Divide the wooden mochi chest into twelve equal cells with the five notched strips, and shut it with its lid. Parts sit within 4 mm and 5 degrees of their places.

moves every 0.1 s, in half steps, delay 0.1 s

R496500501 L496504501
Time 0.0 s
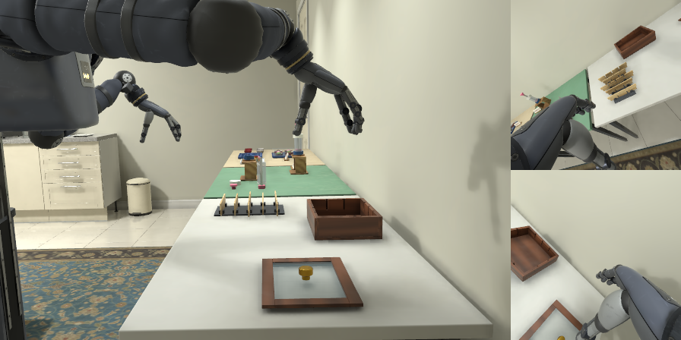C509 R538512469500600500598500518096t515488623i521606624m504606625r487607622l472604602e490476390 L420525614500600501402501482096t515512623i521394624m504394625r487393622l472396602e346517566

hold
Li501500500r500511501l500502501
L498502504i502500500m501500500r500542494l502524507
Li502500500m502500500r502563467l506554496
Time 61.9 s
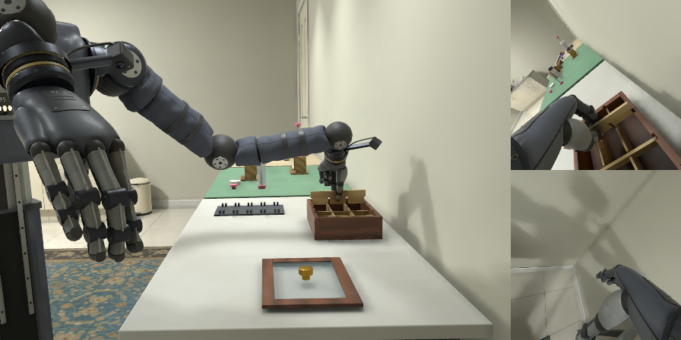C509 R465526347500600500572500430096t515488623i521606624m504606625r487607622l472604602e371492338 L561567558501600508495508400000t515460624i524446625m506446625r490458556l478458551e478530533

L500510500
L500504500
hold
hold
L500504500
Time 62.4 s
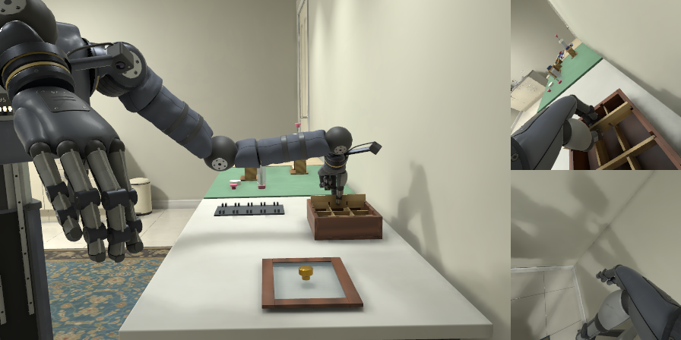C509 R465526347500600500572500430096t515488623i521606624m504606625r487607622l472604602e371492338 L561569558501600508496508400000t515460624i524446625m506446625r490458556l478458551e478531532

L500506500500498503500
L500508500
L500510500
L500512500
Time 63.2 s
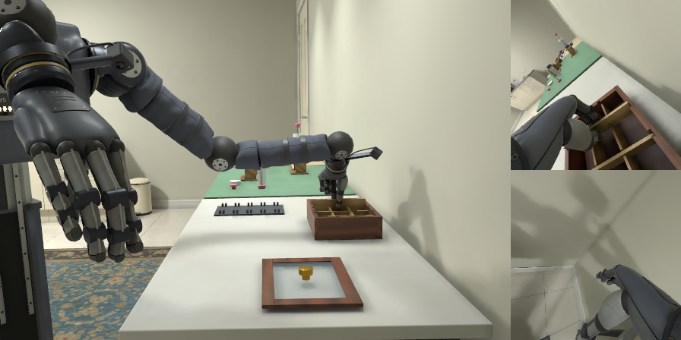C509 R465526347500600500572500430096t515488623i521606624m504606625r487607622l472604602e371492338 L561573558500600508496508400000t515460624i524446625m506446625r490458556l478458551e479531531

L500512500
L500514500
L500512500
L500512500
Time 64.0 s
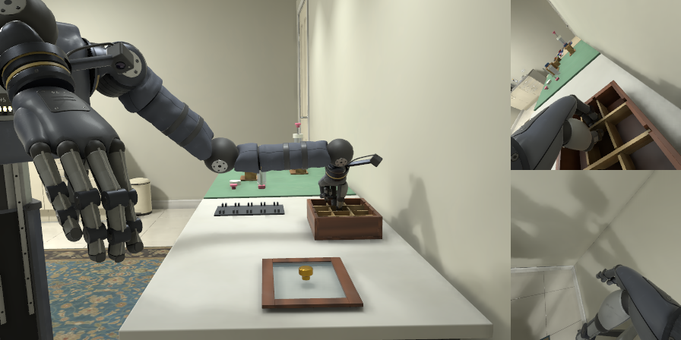C509 R465526347500600500572500430096t515488623i521606624m504606625r487607622l472604602e371492338 L561578558500600508496508400000t515460624i524446625m506446625r490458556l478458551e478532530

hold
L500504500
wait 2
Lt501492497i499505498m500504498
Lt500499500i500501500m500501500
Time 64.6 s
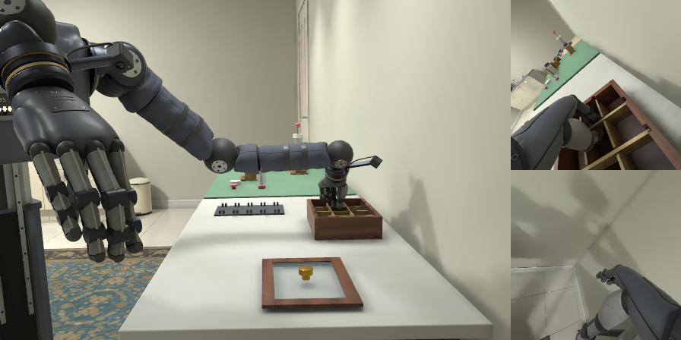C509 R465526347500600500572500430096t515488623i521606624m504606625r487607622l472604602e371492338 L561578558500600508496508400000t515460624i523446625m506446625r490458556l478458551e478532530

Lt500501500i500499500m500499500
Lt500502500i500497500m500497500
Lt500503500i500496500m500496500
Lt500503500i500496500m500496500
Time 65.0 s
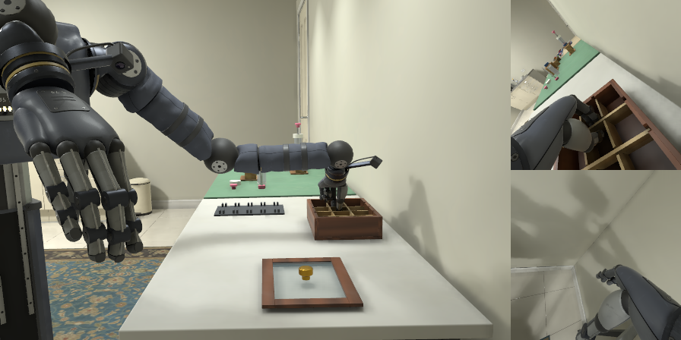C509 R465526347500600500572500430096t515488623i521606624m504606625r487607622l472604602e371492338 L561579558500600508496508400004t515463624i523444625m506444625r490458556l478458551e478532530

Li500496500m500497500r500501502l500501501
Lt500502500m500498500r501503503l501502505
Lt500502500i501499500r500501506l500501504
Lm500499500r500501504l501502504
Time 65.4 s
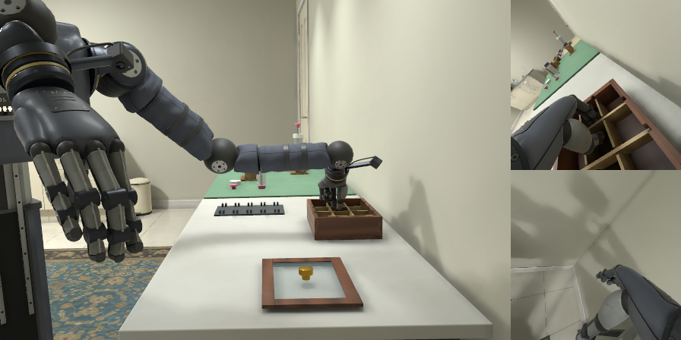C509 R465526347500600500572500430096t515488623i521606624m504606625r487607622l472604602e371492338 L561579558500600508496508400011t515466624i523439625m506440625r490460559l478460554e478532530

L500496500t500506500i501495500m500495500l501501504
L500484500i500495500r500500502l501501504
L500462500r500500502
L500436500r500500502
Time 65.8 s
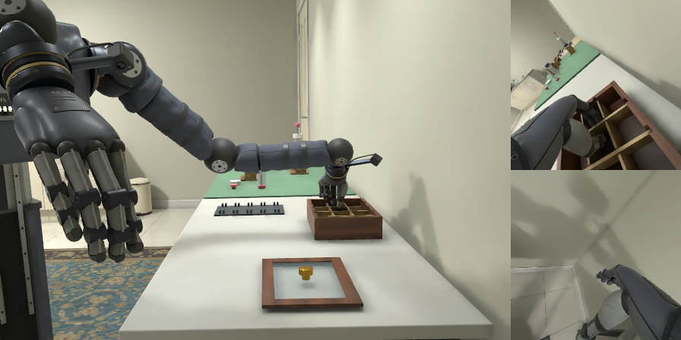C509 R465526347500600500572500430096t515488623i521606624m504606625r487607622l472604602e371492338 L561576558500600508496508400021t515471624i524435625m506436625r490460563l479461558e478532530

L495428486499504501500t500507500i500493500m500493500r500500502
L484446457500516503500t500512500i500488500m500488500r500500502
L477468431500528503500
L472488414499534501500m500494500e467524509
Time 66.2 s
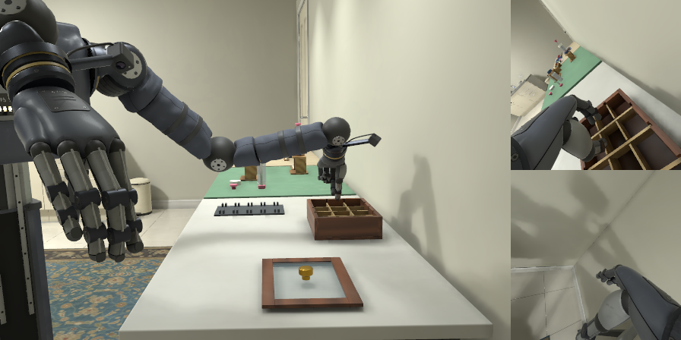C509 R465526347500600500572500430096t515488623i521606624m504606625r487607622l472604602e371492338 L559562552500600508488508401039t515480624i524426626m506426625r490460565l479461559e477531533

L470500407497534503500e467524506
L469504406497536503500e472524499
L469504406497536503500e475520496
L469502403497536503500
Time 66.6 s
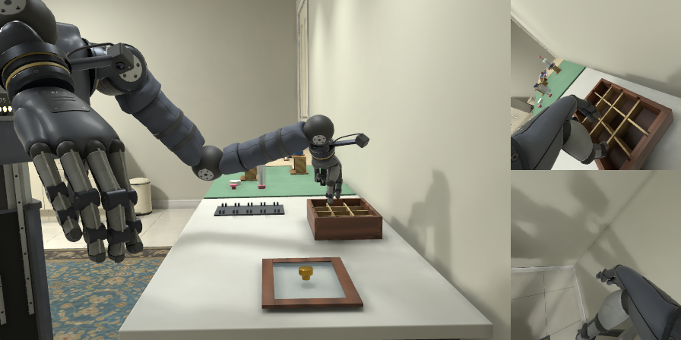C509 R465526347500600500572500430096t515488623i521606624m504606625r487607622l472604602e371492338 L552561531501600506462506408046t514483624i524423625m506423625r490460566l479461559e470537533

L469502403496536501500
L469502406496536501500
L469504406497536503500
L469502406499536501500e497506491
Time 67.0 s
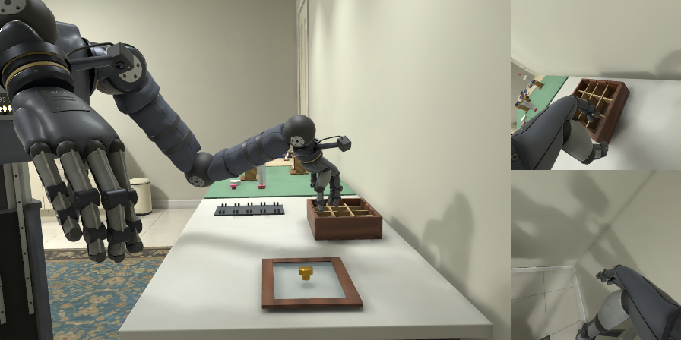C509 R465526347500600500572500430096t515488623i521606624m504606625r487607622l472604602e371492338 L545561510501600504438504422046t514484624i524423625m506423625r490460566l479461559e465541531

L469502406499538501500
L470502407497538503500
L470502404496536501500
L470502404496536501500
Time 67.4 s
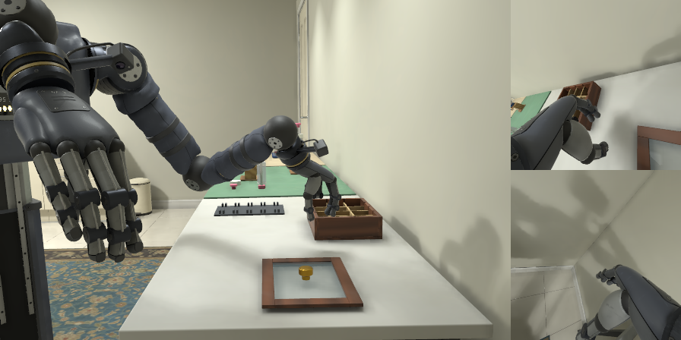C509 R465526347500600500572500430096t515488623i521606624m504606625r487607622l472604602e371492338 L539561492501600504420503440046t514484624i524423625m506423625r490460566l479461559e464543528

L469502406497536503500
L469500406497536503500e514502474
L469502406496536501500e515502472
L470504407497536500500
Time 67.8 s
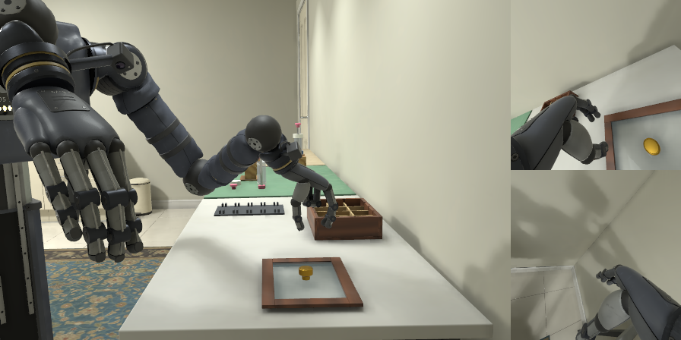C509 R465526347500600500572500430096t515488623i521606624m504606625r487607622l472604602e371492338 L531561468500600501406500467046t514484624i524423625m506423625r490460566l479461559e466545522

L474516417499532501500
L482536440499524501500
L488548464499514501500
L493544487
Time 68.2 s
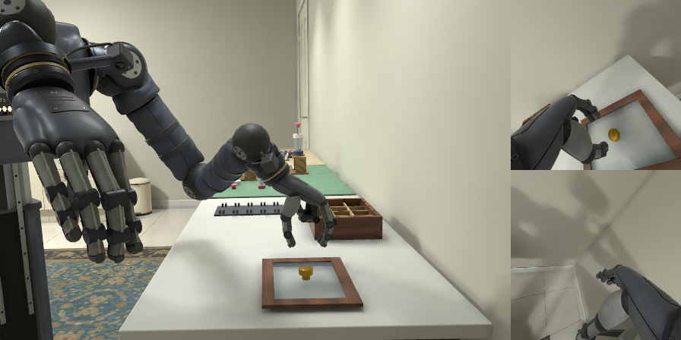C509 R465526346500600500572500430096t515488623i521606624m504606625r487607622l472604602e371492338 L526566452499600501401500488046t514484624i524423625m506423625r490460566l479461559e467547516

L499530499
L500514500
hold
hold
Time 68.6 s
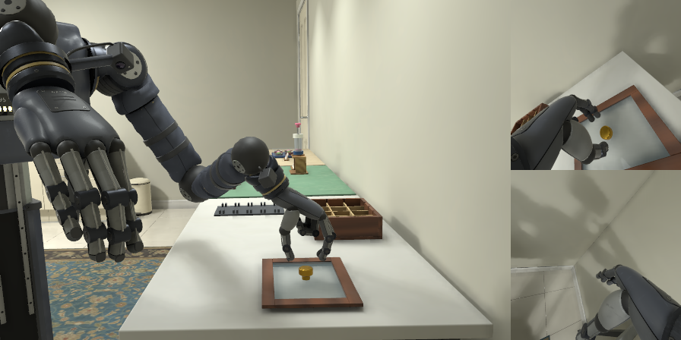C509 R465526347500600500572500430096t515488623i521606624m504606625r487607622l472604602e371492338 L525571451499600500401499489046t514484624i524423625m506423625r490460566l479461559e464548516

hold
L499508501
L499516501499500499500t501496500i500504500m500504500
L500528500t501495500i500505500m500505500
L500534500i500505500m500505500
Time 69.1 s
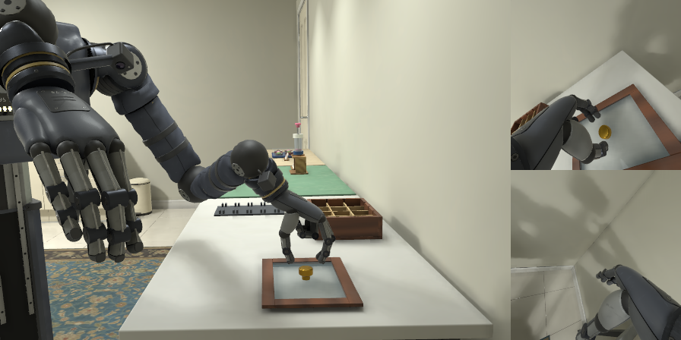C509 R465526347500600500572500430096t515488623i521606624m504606625r487607622l472604602e371492338 L525573451500600500401500489042t515482624i524425626m506425625r490460566l479461559e463548517

L500528500t500500501i500501500m500501500
L500520500t500496500i500503500m500502500
Lt500498500i500501500
L500504500t500494499i500504499m500503499
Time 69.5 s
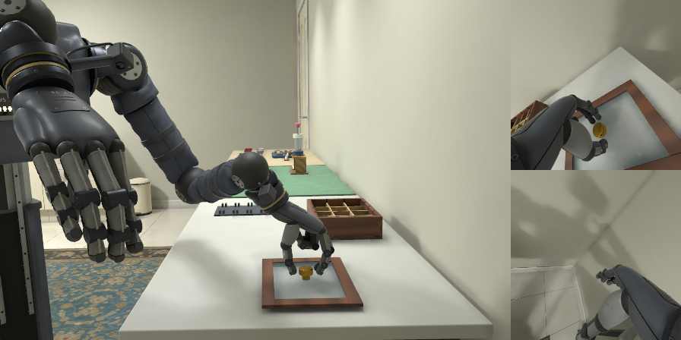C509 R465526347500600500572500430096t515488623i521606624m504606625r487607622l472604602e371492338 L525578451500600500401500489034t515478624i524429626m506428625r490460566l479461559e462549517

Lt499500500i500500499m500501500
Lt500496500i500505500m500504500
Li500503501
Lt500496500m500504500
Lt500496500i500505500m500504500
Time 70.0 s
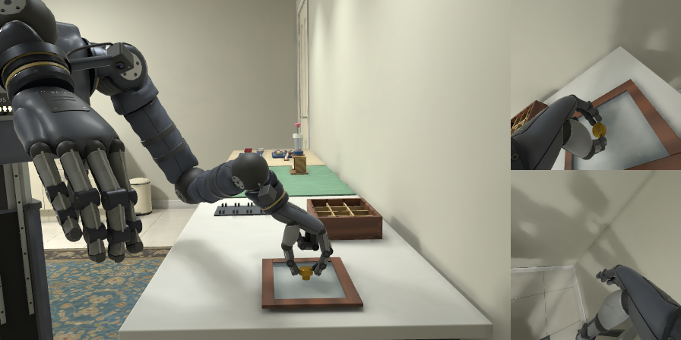C509 R465526347500600500572500430096t515488623i521606624m504606625r487607622l472604602e371492338 L525578451500600500401500489026t515474624i524433625m506433625r490460566l479461559e461549517

Lt500502500i500506500m500504500
Li500504500m500502500
Lt500492498i499503499m500502499r500500499
Lt501482496i499504498m500505498r500500497l500500498
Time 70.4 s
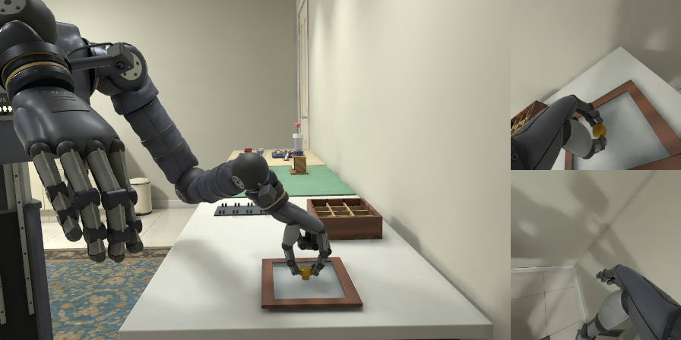C509 R465526347500600500572500430096t515488623i521606624m504606625r487607622l472604602e371492338 L525578451500600500401500489023t515475624i524437626m506436625r490460566l479461559e461549517

Lt501486497i499502499m500503499l501500497
Lt501487497i499505498m500505498r500500497
L500498500i499507498r500500497l501499497
L500488500t501486496i499508498m499508497r500500497
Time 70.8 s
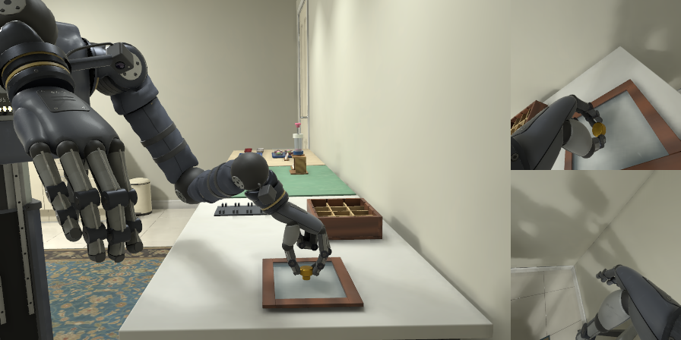C509 R465526347500600500572500430096t515488623i521606624m504606625r487607622l472604602e371492338 L525578451500600500401500489020t515471624i523436626m506436625r490460563l479461557e461549517

L500470500r500500497l500500498e516490502
L500452500t502483495i499509497r500499497l500500498
L500430500m500509496l500500498
L501410501t502480494i499510497r500499498l500499498
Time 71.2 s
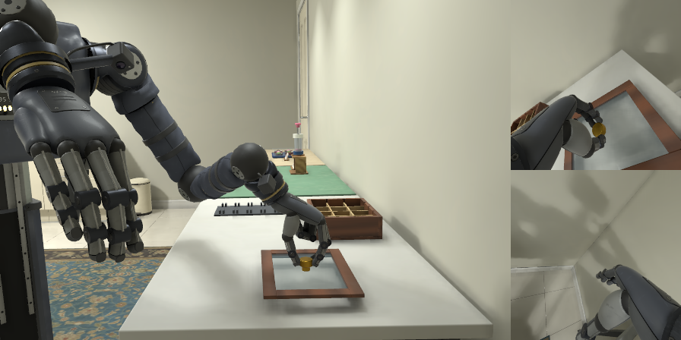C509 R465526347500600500572500430096t515488623i521606624m504606625r487607622l472604602e371492338 L525572451500600500401500489019t515471624i524437625m506436625r490460559l479461554e464548517

L508418523i499509497
L521448557r500499499l500499499
L531476586
L537492600e492474579
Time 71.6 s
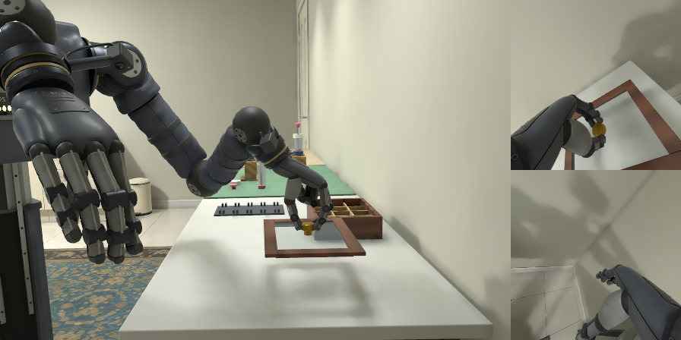C509 R465526346500600500572500430096t515488623i521606624m504606625r487607622l472604602e371492338 L527556457500600500401500489019t515471624i525437625m506437625r490459557l479460552e469544519

L536500603i498509497r499499499l500499499
L537502600
L537502600
L537500600
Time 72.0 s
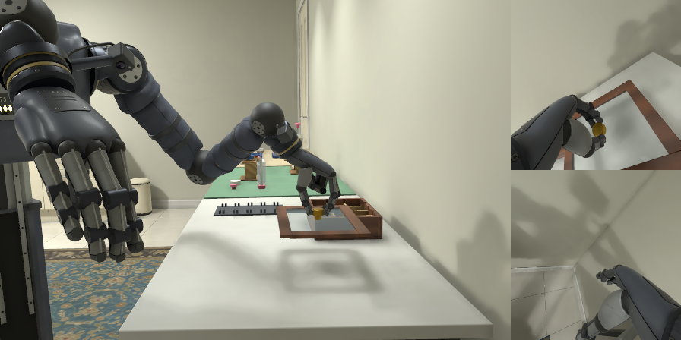C509 R465526347500600500572500430096t515488623i521606624m504606625r487607622l472604602e371492338 L536555479500600500401500489019t515471624i524437625m506437625r490458556l478458551e465540535

L537500600500502500500
L538502602
L537502600
L537502600
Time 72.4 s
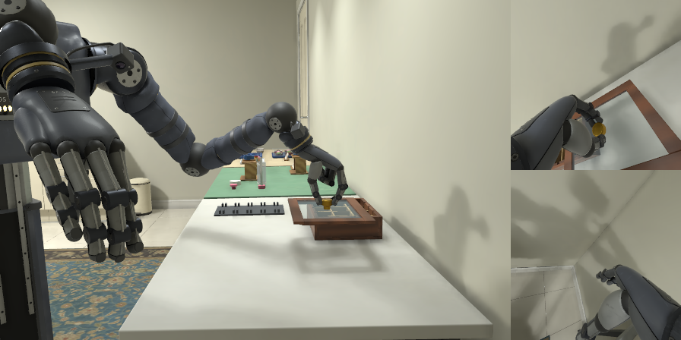C509 R465526347500600500572500430096t515488623i521606624m504606625r487607622l472604602e371492338 L544555501499600499401499490019t515471624i524437625m506437625r490458556l478458551e459536545

L537502600
L537500600
L535500599e501476524
L534502597e505474523
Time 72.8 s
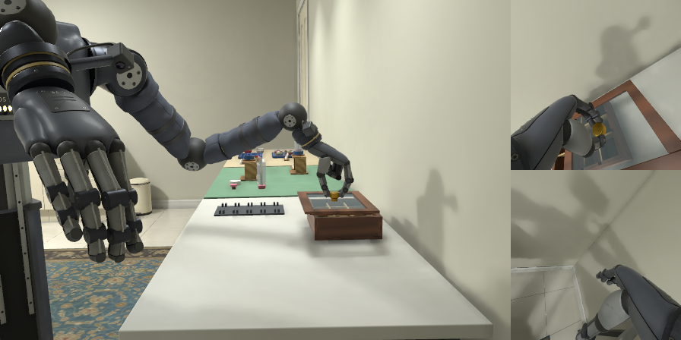C509 R465526347500600500572500430096t515488623i521606624m504606625r487607622l472604602e371492338 L553555523499600499401499490019t515471624i524437625m506437625r490458556l478458551e457532550

L531506586501500499500
L523516566
L514522541
L507522519
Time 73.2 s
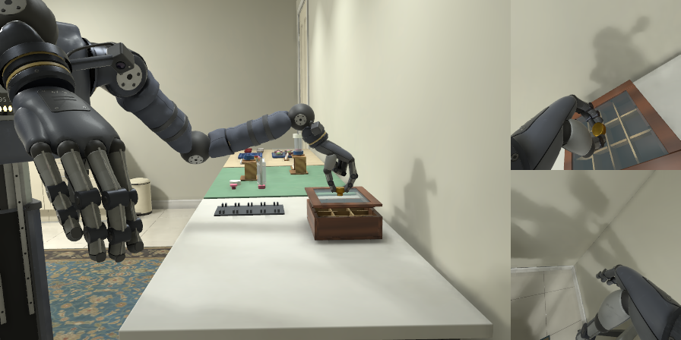C509 R465526347500600500572500430096t515488623i521606624m504606625r487607622l472604602e371492338 L559557542499600499401499490019t515471624i524437625m506437625r490458556l478458551e459528553

L503516503
hold
hold
hold
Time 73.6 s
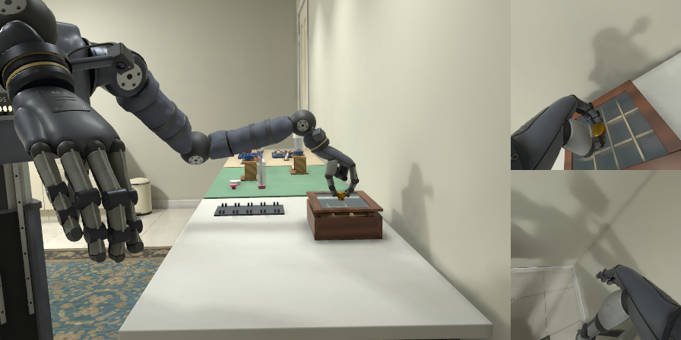C509 R465526347500600500572500430096t515488623i521606624m504606625r487607622l472604602e371492338 L561560544500600500401500490019t515471624i524437625m506437625r490458556l478458551e459529553

hold
L499504501499502499500
L498508504
L501510504
L500510503
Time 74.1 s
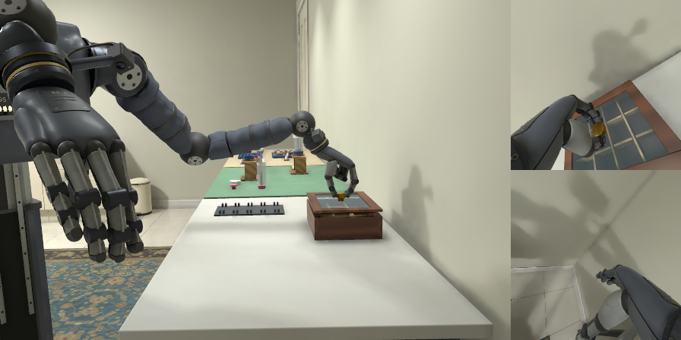C509 R465526347500600500572500430096t515488623i521606624m504606625r487607622l472604602e371492338 L560561545500600499400500491019t515471624i524437625m506437625r490458556l478458551e458529553

hold
hold
hold
hold
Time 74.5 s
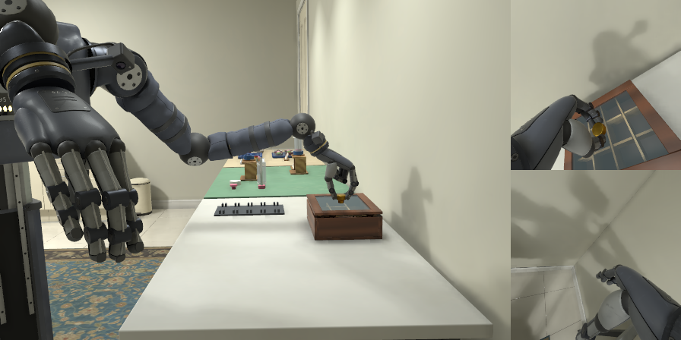C509 R465526347500600500572500430096t515488623i521606624m504606625r487607622l472604602e371492338 L561562545500600499400500491019t515471624i524437625m506437625r490458556l478458551e458530553

L500502500
L500504500
L499508499
L499510499
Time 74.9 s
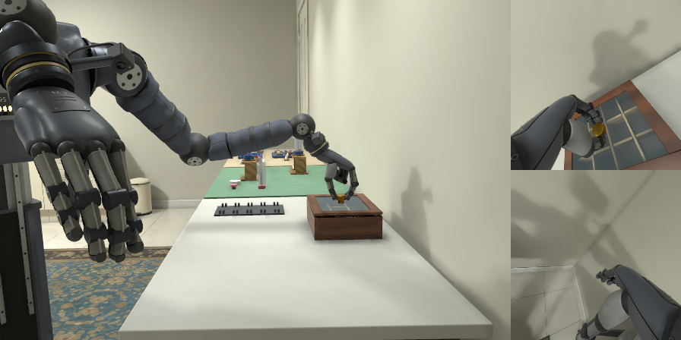C509 R465526347500600500572500430096t515488623i521606624m504606625r487607622l472604602e371492338 L561563545500600499400500491019t515471624i524437625m506437625r490458556l478458551e458530553

L500510500
L500506500
hold
L500504500
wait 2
Lt501490497i499505499m500505498
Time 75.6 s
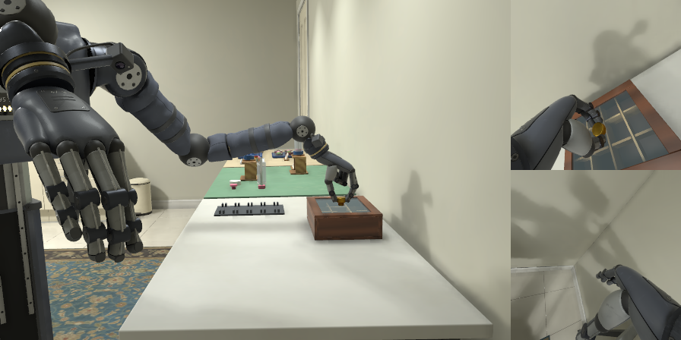C509 R465526347500600500572500430096t515488623i521606624m504606625r487607622l472604602e371492338 L561564545500600499400500491020t515472624i524437625m506436625r490458556l478458551e458530552

Lt500501500i500501500m500501500
Lt500502500i500499500m500499500
Lt500502500i500497500m500497500
L499504499t500503500i500496500m500496500
Lt500503500i500496500m500496500
L500502500i500497500r500501502l500501501
Li500498500r500501504l500501504
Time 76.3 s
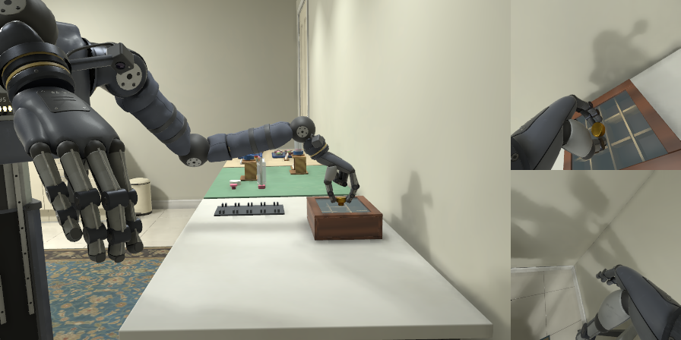C509 R465526347500600500572500430096t515488623i521606624m504606625r487607622l472604602e371492338 L560565545500600499400500491028t515475624i524433625m506432625r490458556l478458551e458530552

L500496500t500507500i499492500m500493500l500501503
L500486500t500510500i499489500m500490500r500501506l501501505
L499466501
L494446500i500496500r500501505l500500503
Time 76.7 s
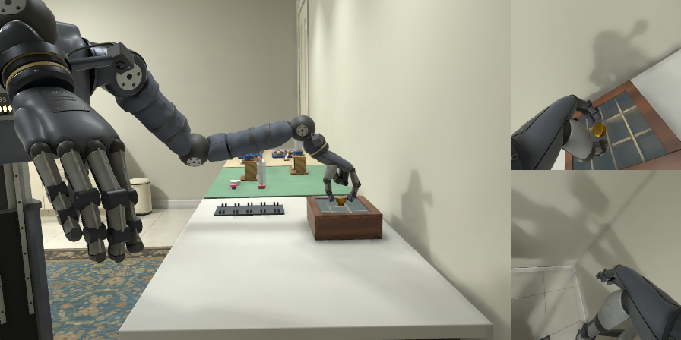C509 R465526347500600500572500430096t515488623i521606624m504606625r487607622l472604602e371492338 L560563545500600499400500491041t515481624i524425626m506425625r490459561l478460555e458530552

L479430498r500500502l500500502
L459424497r500500502
L446430496
L445440494l501500501
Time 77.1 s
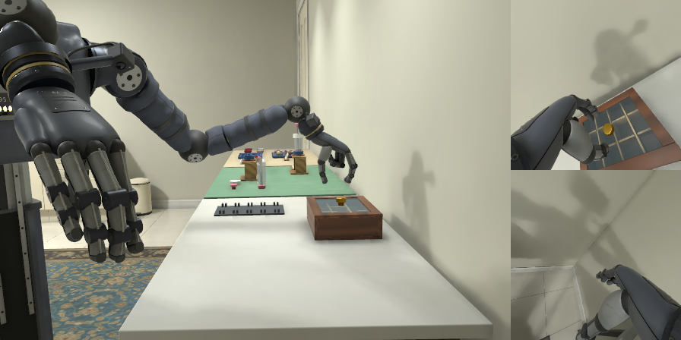C509 R465526347500600500572500430096t515488623i521606624m504606625r487607622l472604602e371492338 L556549545501600499400501491050t515486624i524421625m506421625r490460565l478460558e456528555

L455456496
L472472499l501501501
L486486500
hold
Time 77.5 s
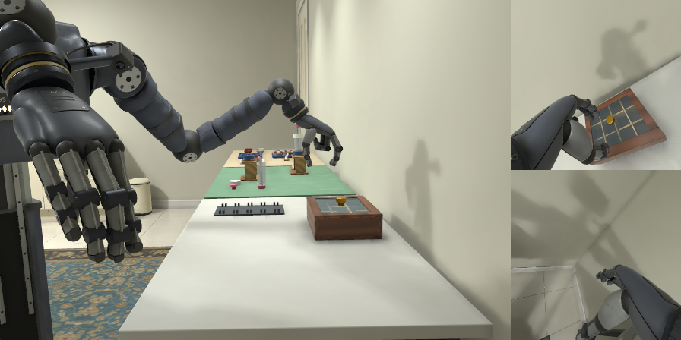C509 R465526347500600500572500430096t515488623i521606624m504606625r487607622l472604602e371492338 L546538544501600499400501491050t515486624i524421625m506421625r490460566l479461559e452528557

hold
L500502500
hold
hold
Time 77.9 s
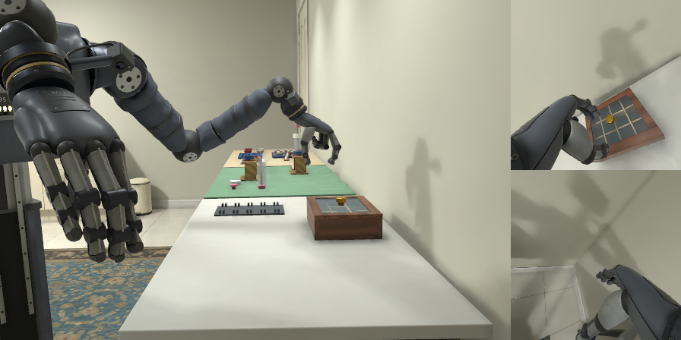C509 R465526347500600500572500430096t515488623i521606624m504606625r487607622l472604602e371492338 L546537544500600499400500491050t515486624i524421625m506421625r490460566l479461560e452528557

hold
hold
hold
hold
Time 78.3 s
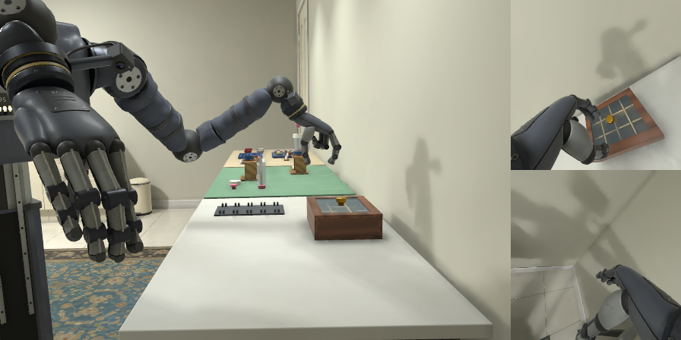C509 R465526347500600500572500430096t515488623i521606624m504606625r487607622l472604602e371492338 L546537544500600499400500491050t515486624i524421625m506421625r490460566l479461560e452528557

done
